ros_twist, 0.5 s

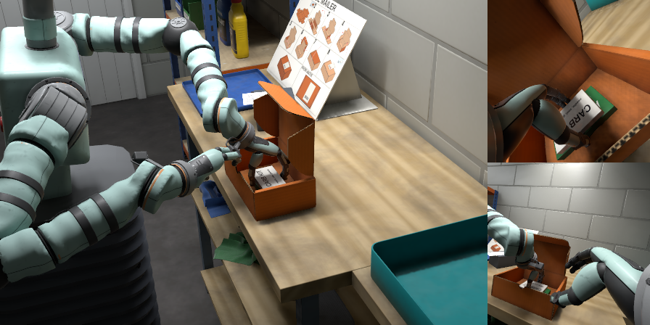R 325 -300 1030, 38 66 -64, 88 -5 47, 50, tips 13 8 105, 18 71 106, 3 71 106. L 471 -152 890, 0 1 -100, -100 -2 0, 63, tips 13 -1 104, 18 -77 105, 3 -77 105. Base. Camera 97 -1392 1659, 22 85 -49, 96 -29 -7

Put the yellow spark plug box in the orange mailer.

right_twist: {linear: {x: 0.000, y: 0.000, z: 0.000}, angular: {x: 0.00, y: 0.00, z: 0.00}}
right_gripper: {position: 0.049}
right_thumb: {thumb_x: 0.000, thumb_y: 0.000, thumb_z: 0.000}
right_index: {index_x: 0.000, index_y: 0.000, index_z: 0.000}
right_middle: {middle_x: 0.000, middle_y: 0.000, middle_z: 0.000}
left_twist: {linear: {x: -0.001, y: 0.001, z: 0.057}, angular: {x: 0.00, y: 0.00, z: 0.00}}
left_gripper: {position: 0.065}
left_thumb: {thumb_x: 0.000, thumb_y: -0.006, thumb_z: 0.000}
left_index: {index_x: 0.000, index_y: 0.005, index_z: 0.000}
left_middle: {middle_x: 0.000, middle_y: 0.006, middle_z: 0.000}
cmd_vel: {linear: {x: 0.000, y: 0.000}, angular: {z: 0.000}}
